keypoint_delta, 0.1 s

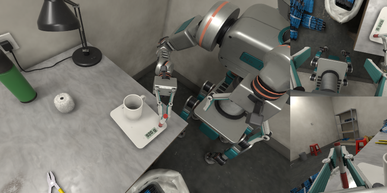R 115 543 308, -8 -5 -100, -100 0 8, 16. L 294 451 230, 0 100 0, -71 0 70, 144. Camera 670, 6 81 58, 100 -7 0

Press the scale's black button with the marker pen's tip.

R500499500485502501515502498 L500500500
